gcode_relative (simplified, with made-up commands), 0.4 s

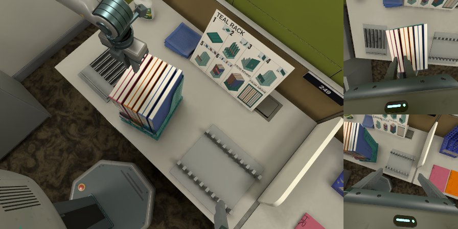R 483 -325 548, 34 19 -92, 32 -94 -7, 128. L 541 224 430, 2 2 -100, 35 -94 -1, 22. Camera 413 -141 1139, 17 21 -96, 77 -63 0

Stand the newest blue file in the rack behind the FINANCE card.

T1 G91 G1 X0.4 Y-0.3 Z-0.2
T2 G91 G1 X-0.5 Y2.6 Z0.3
